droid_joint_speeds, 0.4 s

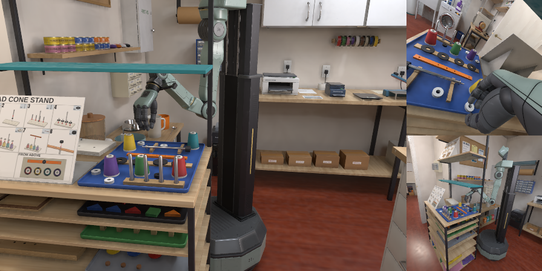R joints 3 0 134 21 -98 -18, 496 70 942, 2 8 -100, 90 42 5, 22, tips 19 36 149, 30 77 150, 8 77 150, -13 48 80. Torso joints 647. Base. Camera 1096 1293 1327, -57 -76 -31, -80 60 0

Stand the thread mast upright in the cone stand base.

[-0.36, 0.10, -0.15, 0.15, 0.10, -0.03, 0.81, 0.000, 0.000, 0.000, 0.000, 0.000, 0.000, 0.000, 0.000, 0.000, 0.000, 0.000, 0.000, 0.000, 0.000, 0.000, 0.000]
